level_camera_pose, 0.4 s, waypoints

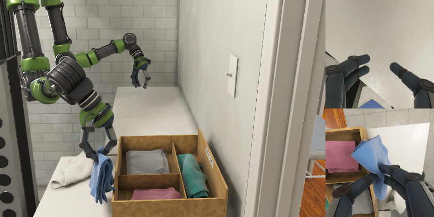R -173 425 839, 0 100 0, -100 0 -7, 0, tips 0 -9 144, 12 7 145, -12 9 146. L -110 459 1729, 3 100 -2, 76 -4 -65, 36, tips 0 27 145, 12 -26 147, -12 -26 147. Base. Camera 602, 0 32 95, 100 -1 0
R457606460500600500400500493000t500500500i500500500m500500500 L473615682503600498576496435036t500500500i500500500m500500500 B500500500

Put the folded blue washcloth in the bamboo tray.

R467609461500600500400500493000t500527482i500480489m500477488
